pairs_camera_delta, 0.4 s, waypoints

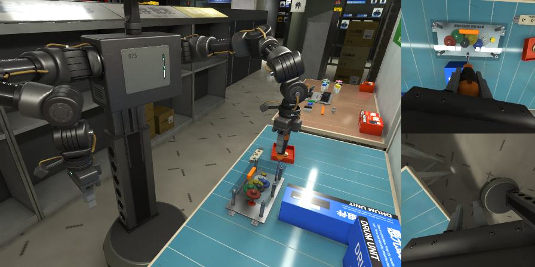R -314 189 680, -1 89 45, -70 -33 63, 24. L 289 48 860, -3 89 45, 66 -32 68, 32. Base. Camera 661, 2 -89 -45

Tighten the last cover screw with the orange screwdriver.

R: position x=+0 y=+0 z=+0 | L: position x=+0 y=-4 z=-1 rotation rx=+0.9 ry=-44.6 rz=-22.2 grip=-31
